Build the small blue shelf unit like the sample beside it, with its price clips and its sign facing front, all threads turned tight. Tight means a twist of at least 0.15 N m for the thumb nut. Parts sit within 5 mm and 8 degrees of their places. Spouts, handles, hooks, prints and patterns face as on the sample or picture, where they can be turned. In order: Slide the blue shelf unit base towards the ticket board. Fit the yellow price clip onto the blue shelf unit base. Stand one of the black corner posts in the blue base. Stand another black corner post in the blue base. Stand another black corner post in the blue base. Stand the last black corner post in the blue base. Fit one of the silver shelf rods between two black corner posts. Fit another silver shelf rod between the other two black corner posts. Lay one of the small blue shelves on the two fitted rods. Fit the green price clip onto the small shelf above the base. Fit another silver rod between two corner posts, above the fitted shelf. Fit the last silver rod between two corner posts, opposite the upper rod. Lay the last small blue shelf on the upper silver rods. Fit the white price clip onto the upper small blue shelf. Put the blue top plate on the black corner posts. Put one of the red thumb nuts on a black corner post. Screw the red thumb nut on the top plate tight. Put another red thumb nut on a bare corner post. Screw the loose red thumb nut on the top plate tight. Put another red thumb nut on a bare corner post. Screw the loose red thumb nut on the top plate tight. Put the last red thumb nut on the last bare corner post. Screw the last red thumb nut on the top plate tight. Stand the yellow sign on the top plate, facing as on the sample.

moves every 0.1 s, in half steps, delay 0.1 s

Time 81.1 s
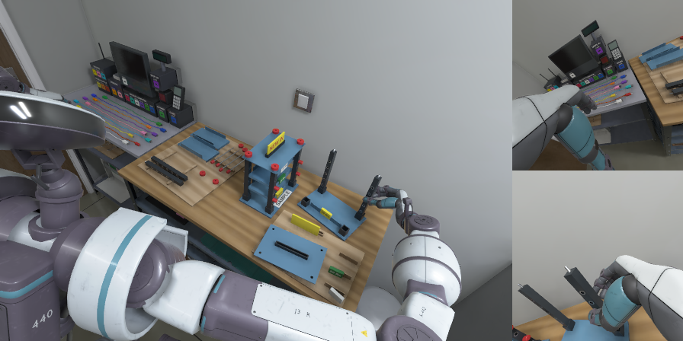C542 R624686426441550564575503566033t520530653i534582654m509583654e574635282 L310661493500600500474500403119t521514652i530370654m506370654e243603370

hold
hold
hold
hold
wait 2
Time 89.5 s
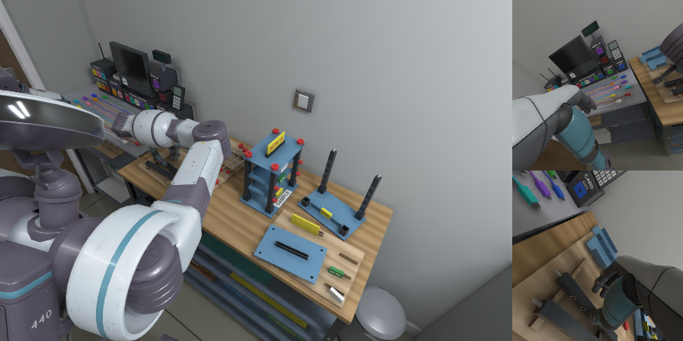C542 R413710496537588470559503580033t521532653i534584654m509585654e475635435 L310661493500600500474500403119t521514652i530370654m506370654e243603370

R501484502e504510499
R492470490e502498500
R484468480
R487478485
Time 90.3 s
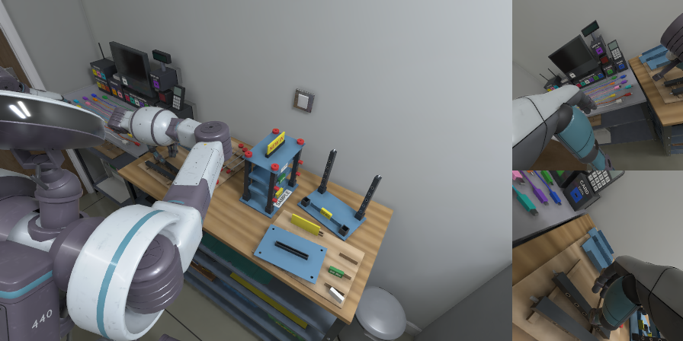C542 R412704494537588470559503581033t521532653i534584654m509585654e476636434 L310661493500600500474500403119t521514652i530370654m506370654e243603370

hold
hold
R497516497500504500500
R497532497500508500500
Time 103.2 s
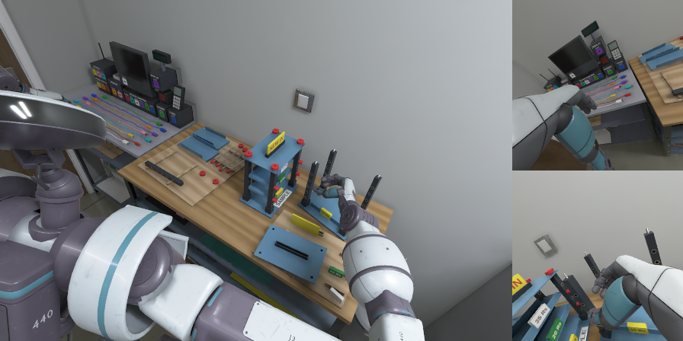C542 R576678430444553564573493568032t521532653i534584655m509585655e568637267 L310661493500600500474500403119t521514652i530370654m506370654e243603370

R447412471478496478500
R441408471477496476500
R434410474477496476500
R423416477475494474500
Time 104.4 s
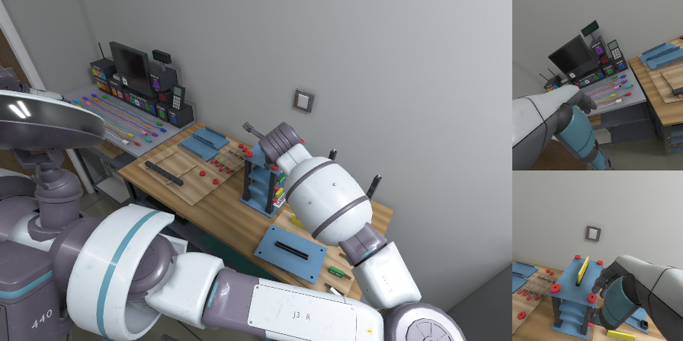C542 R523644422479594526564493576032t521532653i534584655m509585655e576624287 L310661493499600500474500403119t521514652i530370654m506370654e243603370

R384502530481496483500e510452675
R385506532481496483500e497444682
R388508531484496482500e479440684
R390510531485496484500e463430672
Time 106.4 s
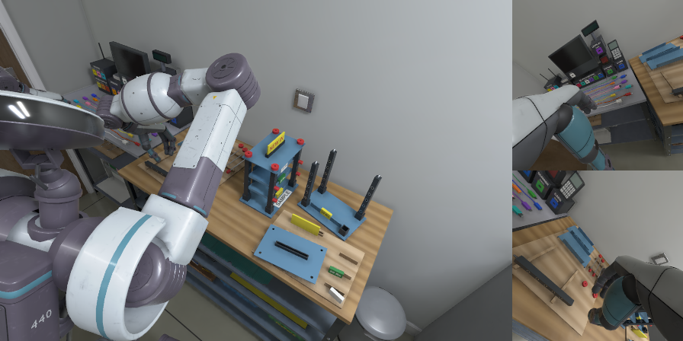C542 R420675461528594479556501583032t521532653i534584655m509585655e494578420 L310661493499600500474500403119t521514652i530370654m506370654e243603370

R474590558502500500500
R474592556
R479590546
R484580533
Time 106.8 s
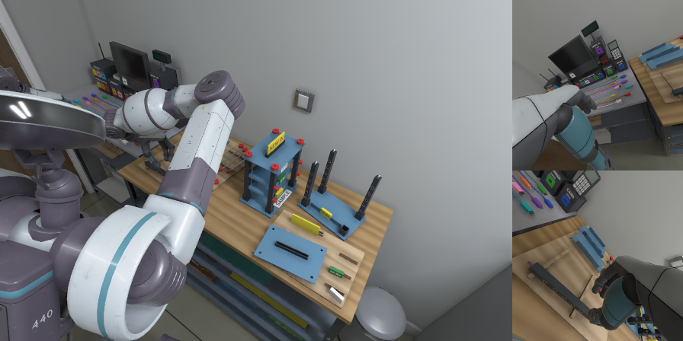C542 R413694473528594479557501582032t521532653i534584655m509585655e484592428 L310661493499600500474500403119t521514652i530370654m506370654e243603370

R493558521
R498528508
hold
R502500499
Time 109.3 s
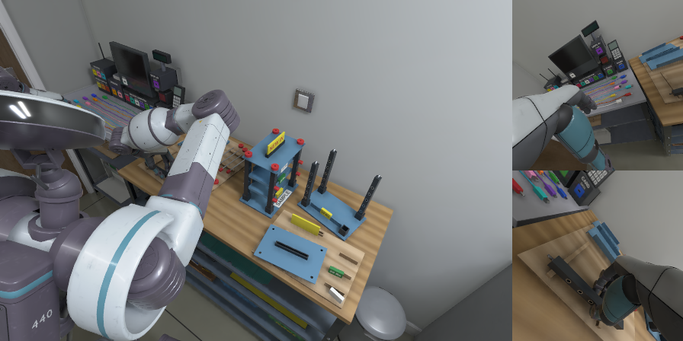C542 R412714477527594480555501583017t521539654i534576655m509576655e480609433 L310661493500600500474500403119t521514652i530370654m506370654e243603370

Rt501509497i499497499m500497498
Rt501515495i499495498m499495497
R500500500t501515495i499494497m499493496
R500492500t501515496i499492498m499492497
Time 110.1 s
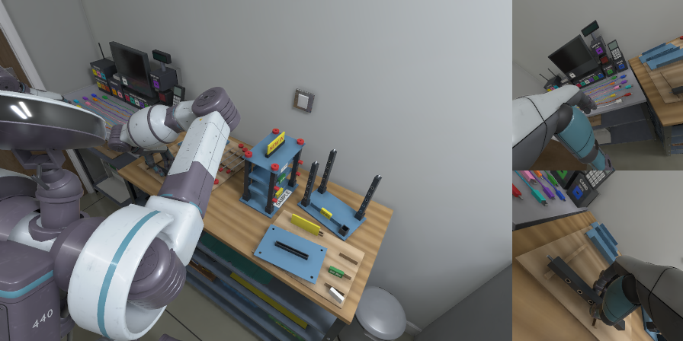C542 R412710477527594480555501583014t522541653i534575655m509575655e480606432 L310661493500600500474500403119t521514652i530370654m506370654e243603370

R500460500
R502476500
R500492500
hold
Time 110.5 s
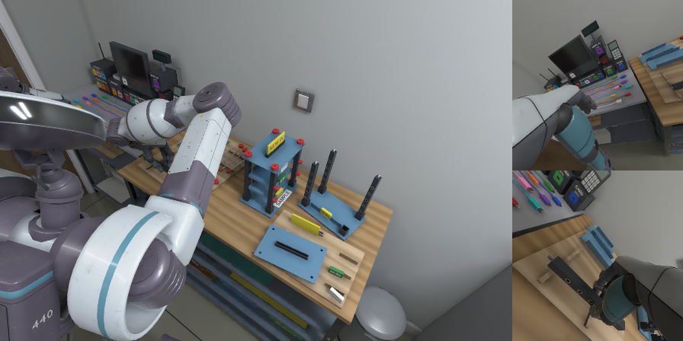C542 R412704477527594480555501583014t522540653i534575655m509575655e481602431 L310661493500600500474500403119t521514652i530370654m506370654e243603370

hold
hold
hold
hold
R524486479497502505500
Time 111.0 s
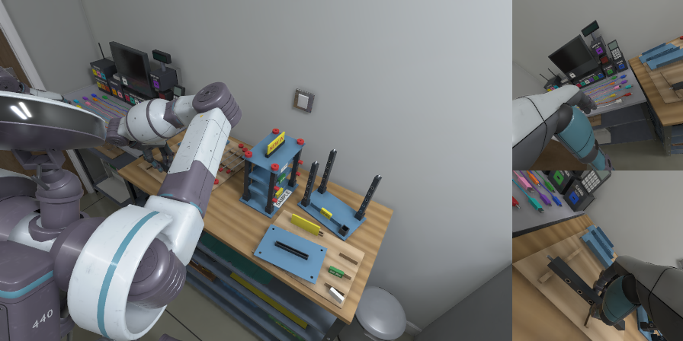C542 R412704477527594480555501583014t522540653i534575655m509575655e481602431 L310661493500600500474500403119t521514652i530370654m506370654e243603370

R550474456491504510500e573480478
R567464442490506514500e601474466
R576460434490508516500e611472457
R579460428490508518500e617478448
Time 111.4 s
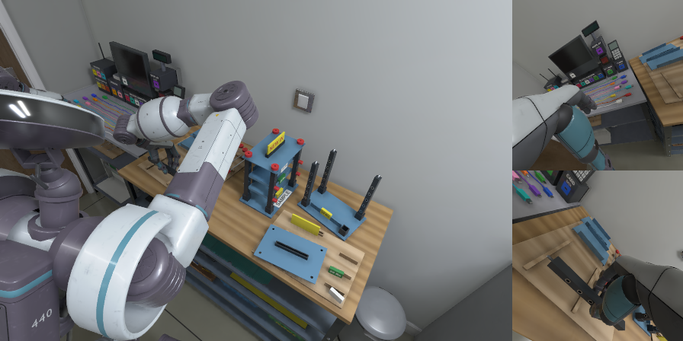C542 R422699468519595475558510581014t522540653i534575655m509575655e494599427 L310661493500600500474500403119t521514652i530370654m506370654e243603370

R577458428487508520500e622482439
R577460428487508520500e622486430
R578458430490506518500e620488422
R579458428491506519500e617494413
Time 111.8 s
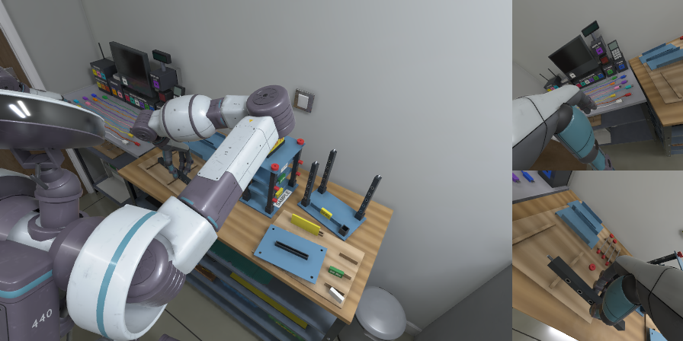C542 R438690452505594467559524577014t522541653i534575655m509575655e520595415 L310661493500600500474500403119t521514652i530370654m506370654e243603370

R579458426493506521500e616496400
R579458426493506521500
R580460425493506521500
R579460426497506522500
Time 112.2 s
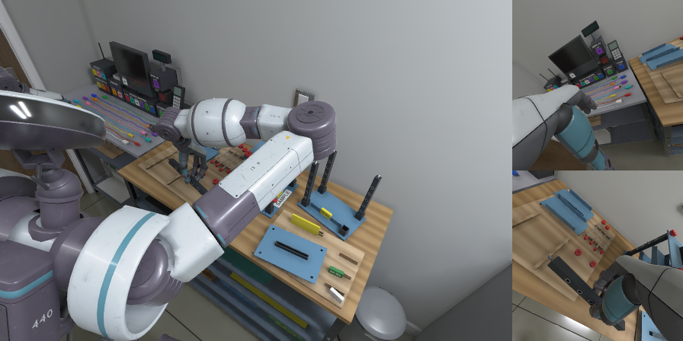C542 R454681437489592464558536573014t522541653i534575655m509575655e544594394 L310661493500600500474500403119t521514652i530370654m506370654e243603370

R577460428499506522500e598520359
R577460428501506521500e590520347
R576460430505504522500e577518333
R576466434507504522500e566534329
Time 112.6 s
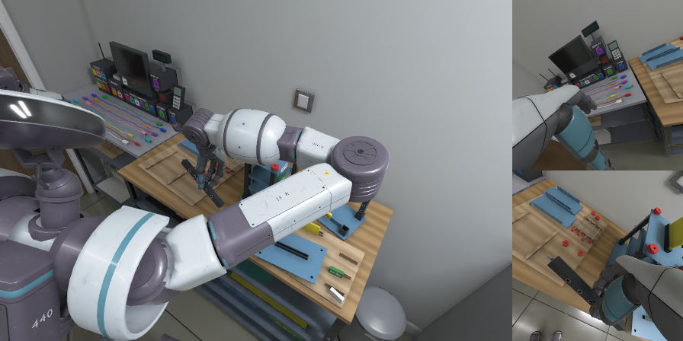C542 R470673422473590465555544571014t522541653i534575655m509575655e566598364 L310661493500600500474500403119t521514652i530370654m506370654e243603370

R575468438507504522500e554552328
R577474444509504523500e537562328
R581480454511504521500
R584484458513506522500
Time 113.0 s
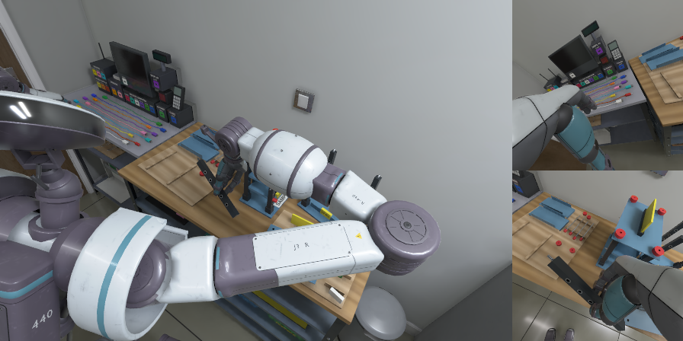C542 R486666409457586473549547573014t522541653i534575655m509575655e578608327 L310661493500600500474500403119t521514652i530370654m506370654e243603370

R589488464514506520500
R594494469516506520500
R602500479520506519500
R608506487524508520500e460572367
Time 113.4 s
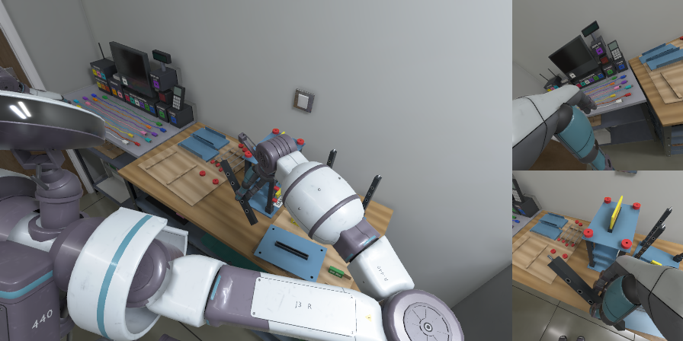C542 R505664402443581485545546576014t522541653i534575655m509575655e577625292 L310661493500600500474500403119t521514652i530370654m506370654e243603370

R611512494526510521500e456566383
R612516498526510519500e457558405
R611520500527510517500e459550422
R611518502527512515500e463544440
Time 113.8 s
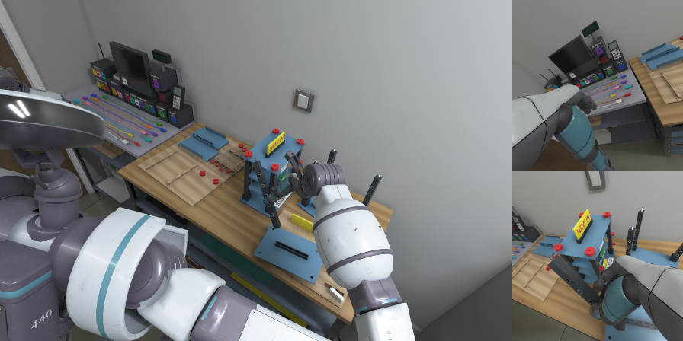C542 R528667402432573503544537582014t522541653i534575655m509575655e568639267 L310661493500600500474500403119t521514652i530370654m506370654e243603370

R611518502528514513500e467538451
R611518502528516513500e469538458
R609520501528518513500e473538469
R609520501528518511500e475536474
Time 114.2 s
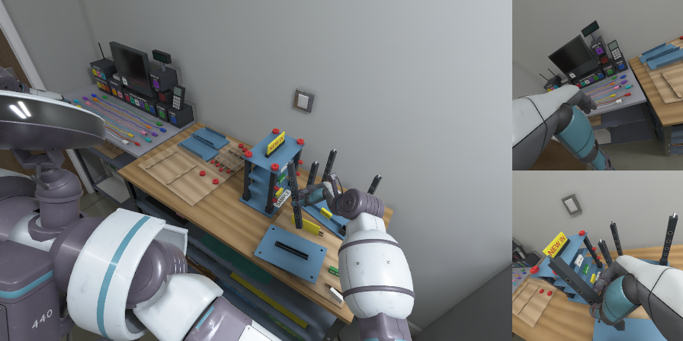C542 R552670403426563525549525583014t522541653i534575655m509575655e561648256 L310661493500600500474500403119t521514652i530370654m506370654e243603370

R606520503529520509500e480526479
R606520503529522509500e486510482
R607520501529522509500e490516491
R607520501529522507500e493516496
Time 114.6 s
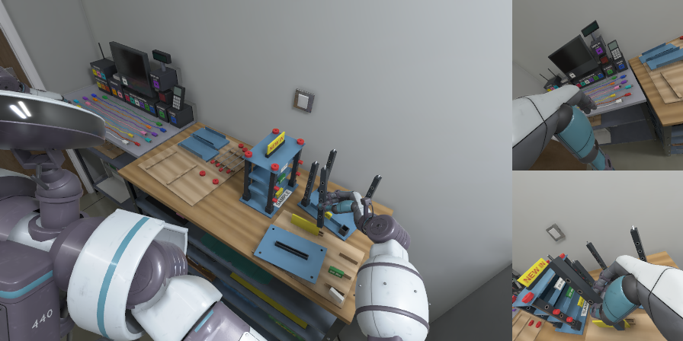C542 R575674405427550547559512580014t521541653i534575655m509575655e557653252 L310661493500600500474500403119t521514652i530370654m506370654e243603370

R604524502529522507500e495530505
R600530503527522507500e497534512
R582538503521518505500e496540516
R554540505516514504500
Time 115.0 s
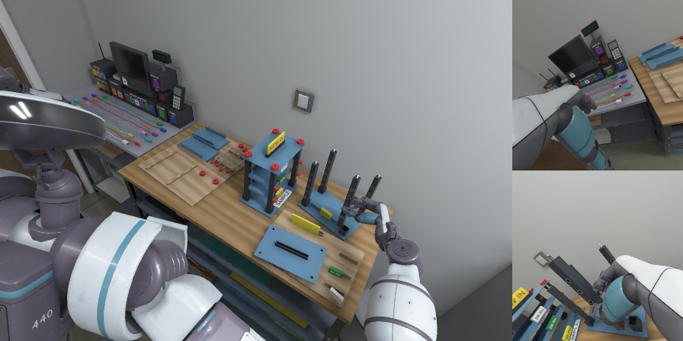C542 R597679405434535566571500571014t521541653i534575655m509575655e556659253 L310661493500600500474500403119t521514652i530370654m506370654e243603370

R526528504
R506512501
R498498501
hold
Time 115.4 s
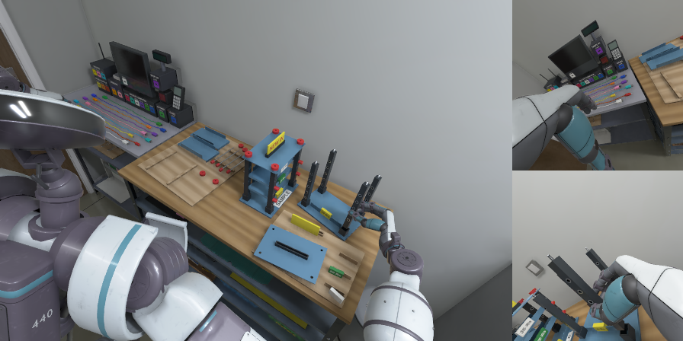C542 R603684406436531571574497568014t521541653i534575655m509575655e555665255 L310661493500600500474500403119t521514652i530370654m506370654e243603370

hold
hold
Rt501514496i498492497
hold
hold
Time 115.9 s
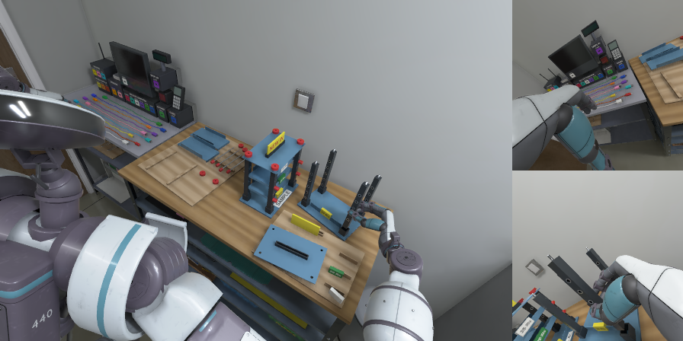C542 R603684406436531571574498568014t521540653i533575655m509575655e555665255 L310661493500600500474500403119t521514652i530370654m506370654e243603370

hold
R500506500498502500500
R500514498496502499500
R500520498496502499500
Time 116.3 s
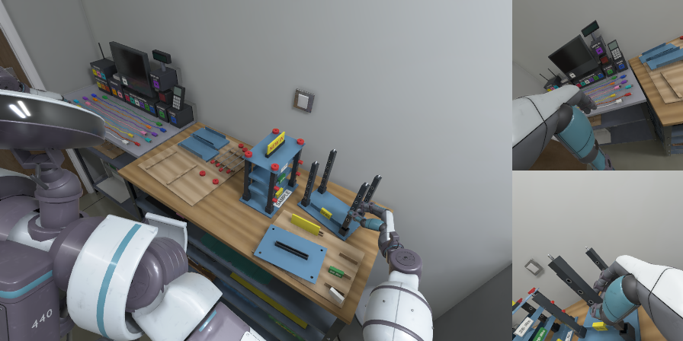C542 R603685406437532571574498567014t521540653i533575654m509575655e555665255 L310661493500600500474500403119t521514652i530370654m506370654e243603370

R500520498
R500514500
hold
hold
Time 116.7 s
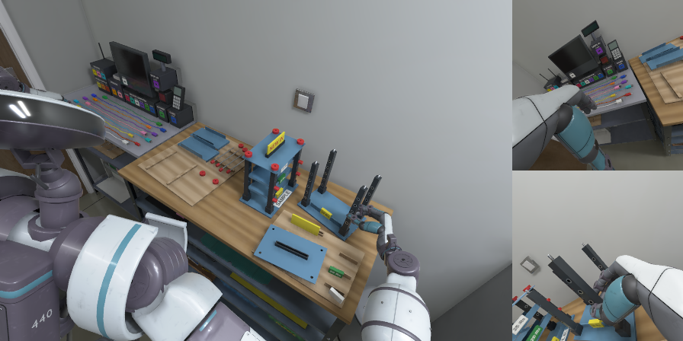C542 R603689406437533571575499567014t521540653i533575654m509575655e555665255 L310661493500600500474500403119t521514652i530370654m506370654e243603370

hold
hold
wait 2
R500512500
R500524500
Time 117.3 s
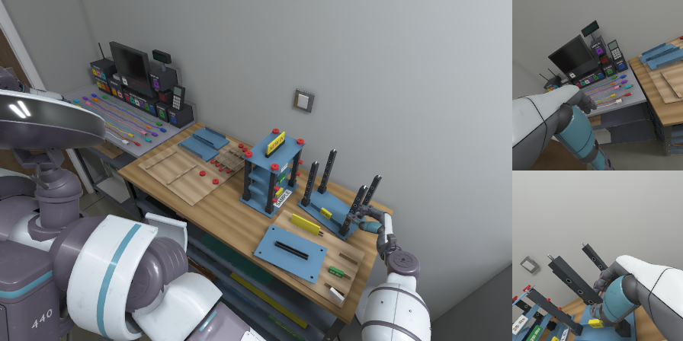C542 R603689406437533571575499567014t521540653i533575655m509575655e555665255 L310661493500600500474500403119t521514652i530370654m506370654e243603370

R500530500
R500526500
R500516500
hold
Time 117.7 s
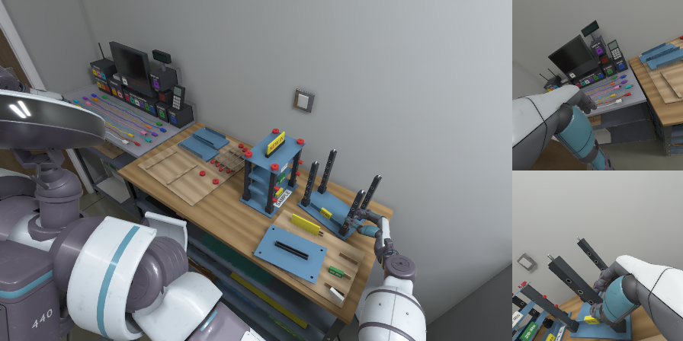C542 R603695406437533571575499567014t521540653i533575654m509575655e555668256 L310661493500600500474500403119t521514652i530370654m506370654e243603370

hold
Rt501511497i499494498m500494498
Rt500504499i500498499m500498499
R500500500t500499500i500501500m500501500
hold
Rt500499500i500501500m500501500
Ri500501500m500501500
Rt500497500i500503500m500503500
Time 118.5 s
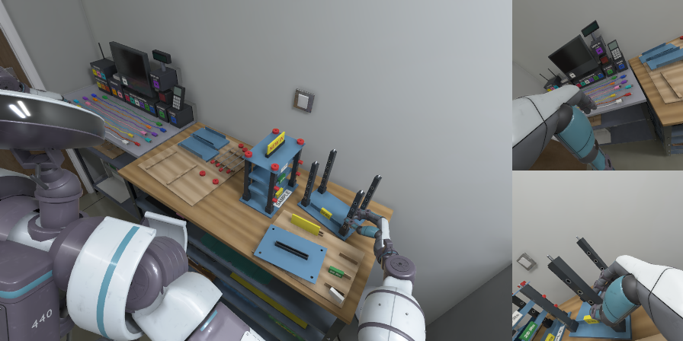C542 R603695406437533571575499567018t521538654i533577655m509577655e555668256 L310661493500600500474500403119t521514652i530370654m506370654e243603370

Rt500493500i500506500m500507500
Rt501492500i500508500m500508500
Rt501495500i500505500m500505499
hold
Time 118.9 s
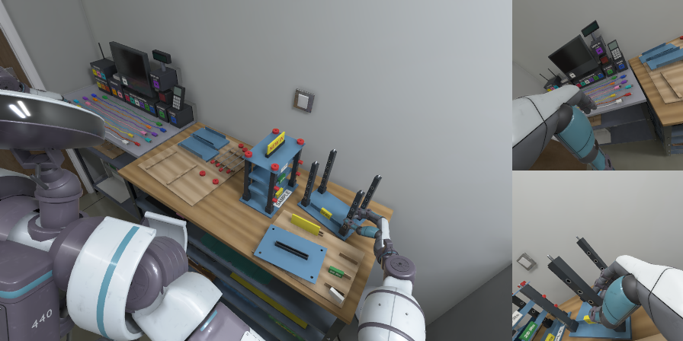C542 R603695406437533571575499567029t521533654i533582655m509583655e555668256 L310661493500600500474500403119t521514652i530370654m506370654e243603370

hold
R503500497
R520496478
R537490457
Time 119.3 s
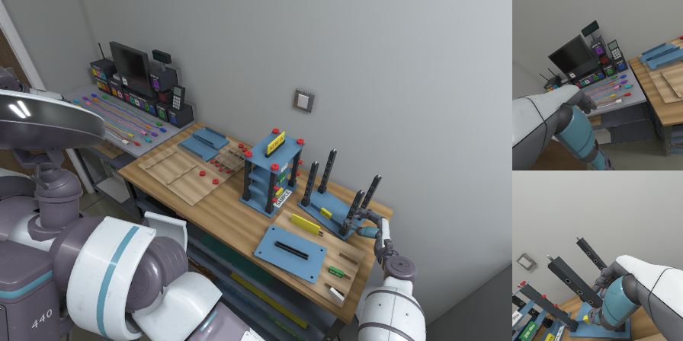C542 R603695405437533571574499567033t522531654i533584655m509584654e554668256 L310661493500600500474500403119t521514652i530370654m506370654e243603370

R543488449
R540490452
R523494473
R508498492
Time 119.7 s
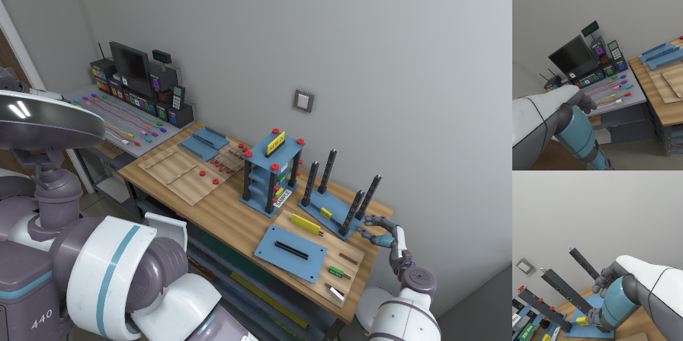C542 R612692395438533571575499566033t522531654i533584655m509584654e553669253 L310661493500600500474500403119t521514652i530370654m506370654e243603370

hold
hold
L500498500
R500488500e502488500 L500486500e500488498
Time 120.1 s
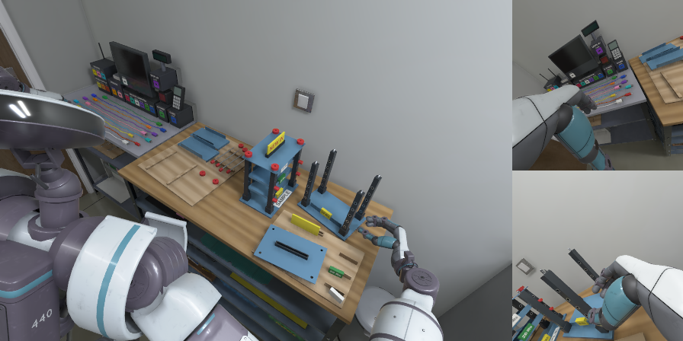C542 R612692395437533571575499567033t522531654i533584655m509584654e553669253 L310661493500600500474500403119t521514652i530370654m506370654e243603370

R500470502502500500500e502472499 L500468500502500499500e499472496
R500450502e504456499 L498450500e497462495
R500442500e505448497 L499442498502500500500e497462497
R500442500500500498500e505446497 L500442500e496468499
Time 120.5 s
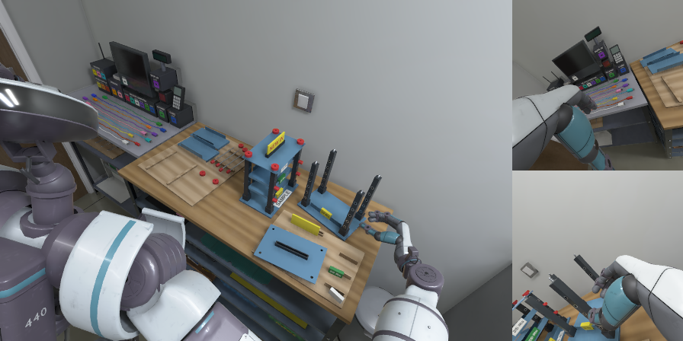C542 R612684395437532571575498567033t522531654i533584655m509584654e553663253 L310652493500600501474501403119t521514652i530370654m506370654e243598369

R500450500e503450497 L500448500e495476503
R500456500e503452497 L500454500e495482503
R500464500e502456499 L502466500e495490505
R500480498498500501500e502462500 L502482500e496500509
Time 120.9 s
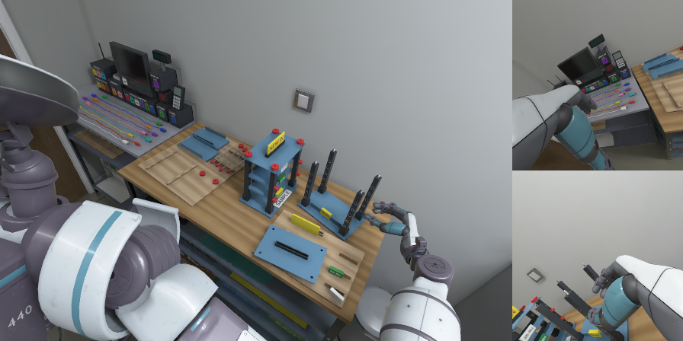C542 R612673395438532571575497567033t522531654i533584655m509584654e554652252 L310641493500600501474501403119t521514652i530370654m506370654e242592370

R498498500e502476500 L500500502498500501500e498506508
Re500494500 L500510502
R500508498498500500500 L502510500
hold
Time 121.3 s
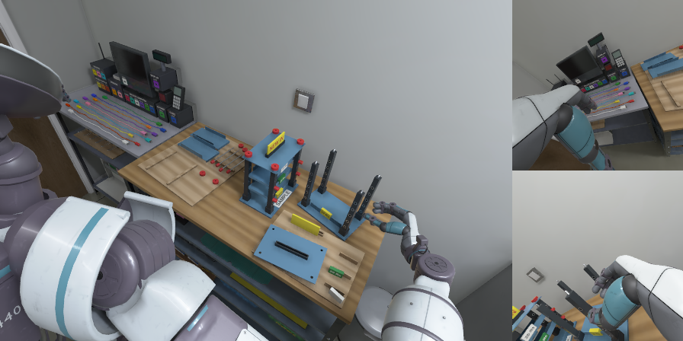C542 R612673395437532571575499567033t522531654i533584655m509584654e554648252 L310642493500600500474500403119t521514652i530370654m506370654e241593371

L500496498
R499494498
R494472482
R490446463
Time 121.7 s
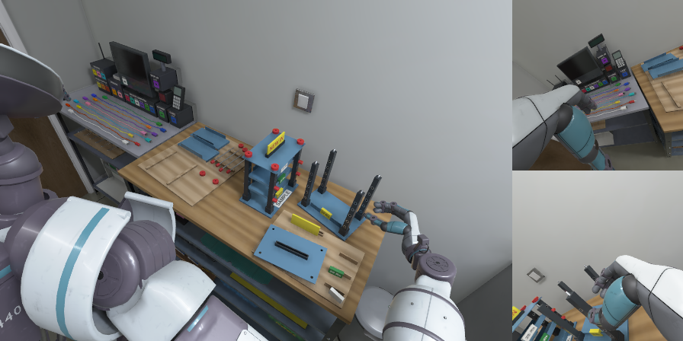C542 R612672394437533571574498567033t522531654i533584655m509584654e554647252 L310641493499600500474500403119t521514652i530370654m506370654e241593371

R484426445
R480414436
R481410432
R483410434
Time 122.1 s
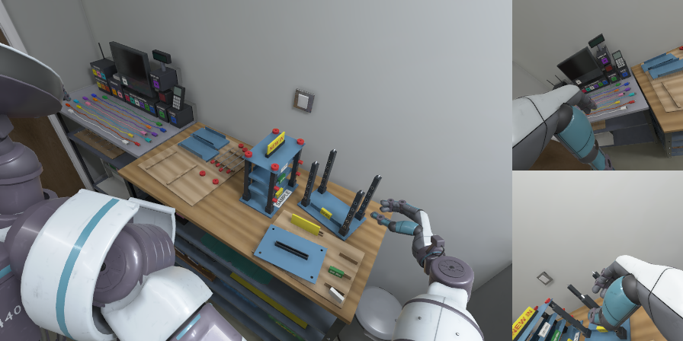C542 R609656383438533571575498566033t522531654i533584655m509584654e550642242 L310641493500600500474500403119t521514652i530370654m506370654e241593371

R485422443
R488438454
R494464474
R498486489
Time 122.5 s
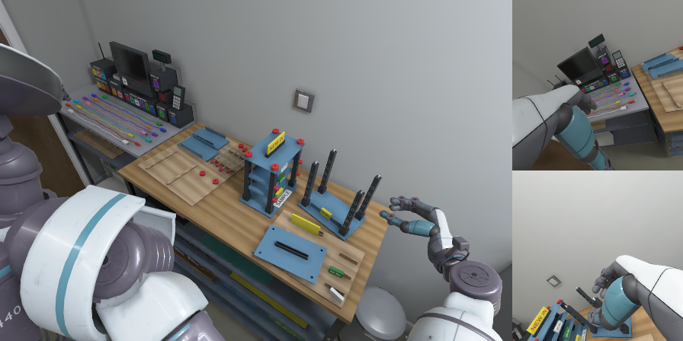C542 R606641371438533571575498566033t522531654i533584655m509584654e544637232 L310641493500600500474500403119t521514652i530370654m506370654e241593371

hold
hold
hold
hold
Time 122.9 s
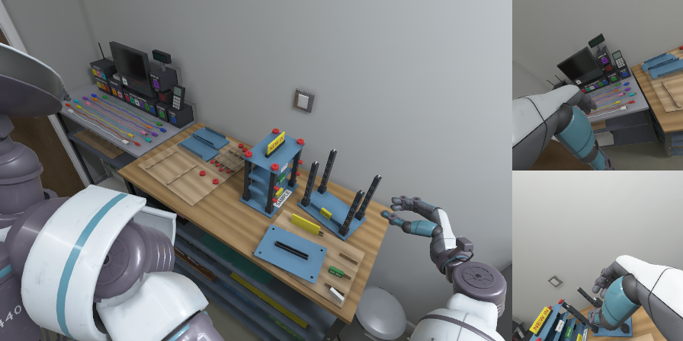C542 R606640371437533571574498567033t522531654i533584655m509584654e543637232 L310641493499600500474500403119t521514652i530370654m506370654e241593371

hold
B500499499
B499495497
B497490493
B496485488
L505496495500500500500 B495479484
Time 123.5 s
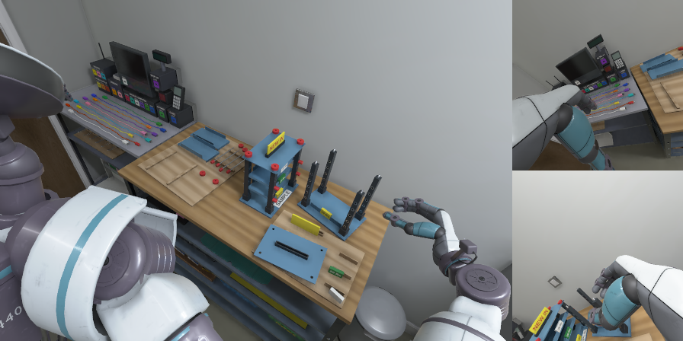C542 R607640368438533571575498566033t522531654i533584655m509584654e544637229 L313642493500600500473500404119t521514652i530370654m506370654e244593372

L505496497 B494474481
B492470478
B491468475
B491466474
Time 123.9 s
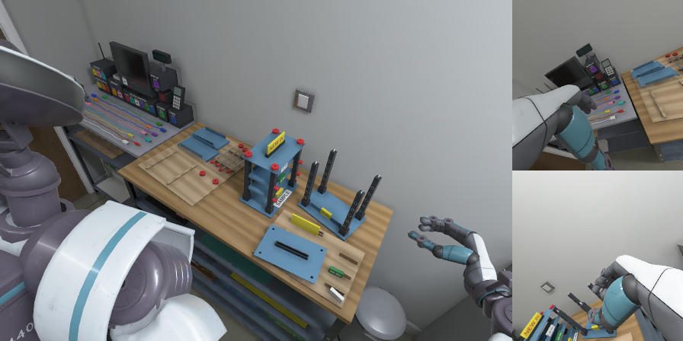C542 R620640351442533575579498562033t522531654i533584655m509584654e549637216 L333641492500600500468500405119t521514652i530370654m506370654e256593375

B491464473
B490463473
B490464473
B491465474
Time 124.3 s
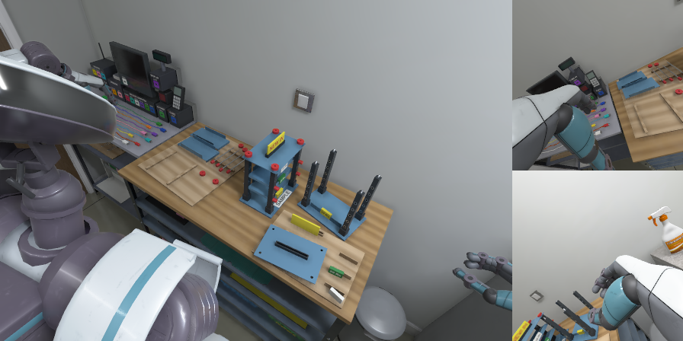C542 R636640326448533579583498555033t522531654i533584655m509584654e554637197 L361641489500600500460500408119t521514652i530370654m506370654e276593379

B492467475
B492470477
B493474480
B494479484
